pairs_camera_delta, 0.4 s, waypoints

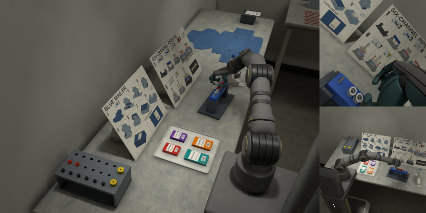R 287 -104 1492, -6 79 62, -87 -34 35, 12, tips 15 22 91, 14 56 91, 5 36 60. Base. Camera 991, 2 -78 -63

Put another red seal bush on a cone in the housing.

position x=-109 y=+51 z=-109 rotation rx=-1.6 ry=-2.7 rz=-8.1 grip=+1 thumb thumb_x=+0 thumb_y=+0 thumb_z=+0 index index_x=+0 index_y=+0 index_z=+0 middle middle_x=+0 middle_y=+0 middle_z=+1
